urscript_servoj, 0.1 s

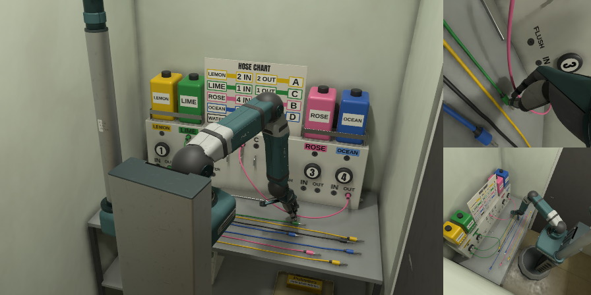R joints 15 71 99 -32 -34, 599 -154 39, 7 -37 -93, 98 19 0, 0, tips 15 38 125, 16 56 126, 6 44 74. Torso joints 820. Base. Camera -812 -524 1072, 80 40 -45, 45 -89 1
servoj([0.2669, 1.2325, 1.7340, -0.5610, -0.5898])
rq_move(255)
set_thumb([0.015, 0.038, 0.125])
set_index([0.016, 0.056, 0.126])
set_middle([0.006, 0.044, 0.074])
set_torso([0.820])
set_base([0.000, 0.000, 0.0000])

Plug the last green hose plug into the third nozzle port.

servoj([0.2673, 1.2355, 1.7315, -0.5611, -0.5897])
rq_move(221)
set_thumb([0.015, 0.026, 0.125])
set_index([0.015, 0.067, 0.126])
set_middle([0.007, 0.044, 0.074])
set_base([0.000, 0.000, -0.0002])
